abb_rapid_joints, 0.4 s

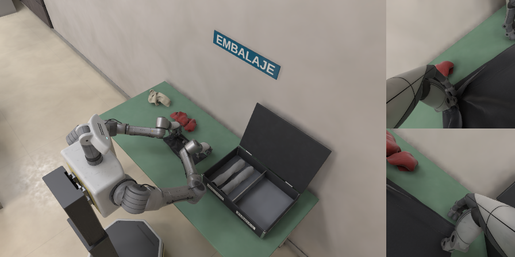R joints 50 20 -67 74 17 -63 74, 737 -30 18, 4 1 -100, 100 -1 4, 54, tips 12 13 134, 25 83 135, 6 84 136, -11 84 131. L joints 36 36 -50 87 19 -59 56, 719 220 21, 3 0 -100, -100 1 -3, 1, tips 17 -43 134, 25 -60 136, 6 -60 136, -11 -56 132. Torso joints 793. Base. Camera -154 -811 1603, 47 47 -75, 72 -69 2
T_ROB_R: MoveAbsJ [50.2,19.7,-67.4,73.7,16.6,-63.5,73.9], vmax, fine, tool0;
T_ROB_R: g_MoveTo 54.1;
T_ROB_R: Set_thumb [12.4,13.2,133.9];
T_ROB_R: Set_index [24.5,83.4,135.2];
T_ROB_R: Set_middle [6.1,83.6,135.5];
T_ROB_R: Set_ring [-11.3,84.0,131.3];
T_ROB_L: MoveAbsJ [35.5,36.0,-50.3,87.1,18.7,-59.5,55.6], vmax, fine, tool0;
T_ROB_L: g_MoveTo 1.2;
T_ROB_L: Set_thumb [17.3,-42.7,133.6];
T_ROB_L: Set_index [24.7,-60.0,135.5];
T_ROB_L: Set_middle [6.3,-60.3,135.6];
T_ROB_L: Set_ring [-11.4,-55.5,131.7];
Set_torso [792.7];
Set_base [0.0,0.0,0.0];

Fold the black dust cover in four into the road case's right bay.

T_ROB_R: MoveAbsJ [50.5,20.0,-67.1,74.4,17.5,-64.5,73.3], vmax, fine, tool0;
T_ROB_R: g_MoveTo 52.0;
T_ROB_R: Set_thumb [12.5,15.4,134.0];
T_ROB_R: Set_index [24.5,83.5,135.2];
T_ROB_R: Set_middle [6.1,83.2,135.6];
T_ROB_R: Set_ring [-11.3,84.2,131.4];
T_ROB_L: MoveAbsJ [36.2,36.0,-50.4,87.0,19.6,-60.4,55.2], vmax, fine, tool0;
T_ROB_L: g_MoveTo 11.3;
T_ROB_L: Set_thumb [16.3,-34.7,134.6];
T_ROB_L: Set_index [24.7,-66.0,135.5];
T_ROB_L: Set_middle [6.3,-66.3,135.6];
T_ROB_L: Set_ring [-11.4,-64.5,131.7];
